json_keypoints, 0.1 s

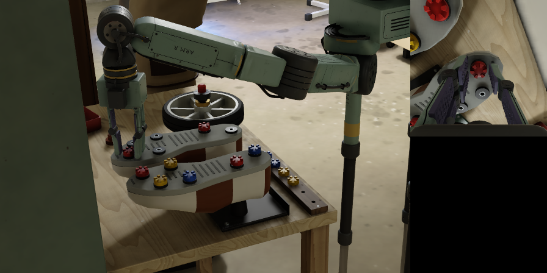R 845 97 151, 0 0 -100, 81 -59 0, 31. Base. Camera 1219 1278 756, -38 -82 -44, -90 44 -5
{"arm": {"points": [844.3, 96.9, 271.0, 824.1, 112.3, 150.9, 865.4, 82.0, 151.0]}, "base": [0.0, 0.0, 0.000]}

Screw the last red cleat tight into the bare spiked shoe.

{"arm": {"points": [844.4, 96.7, 272.0, 825.9, 102.5, 151.9, 863.7, 91.8, 152.0]}}
